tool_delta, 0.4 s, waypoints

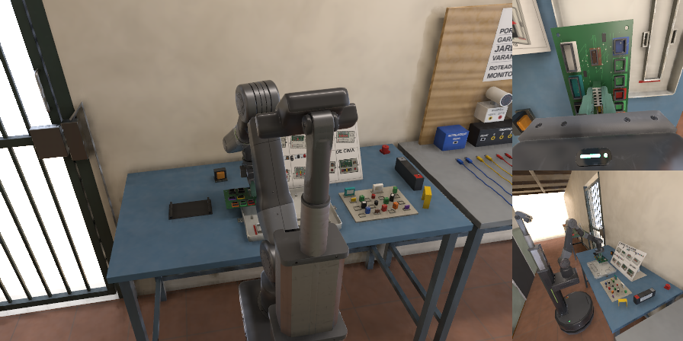R -40 868 1248, -1 100 0, 17 0 -99, 13. Base. Camera 1771, -2 53 85, 100 3 0

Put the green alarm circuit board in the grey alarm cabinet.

R575514508500501500487 B500500500
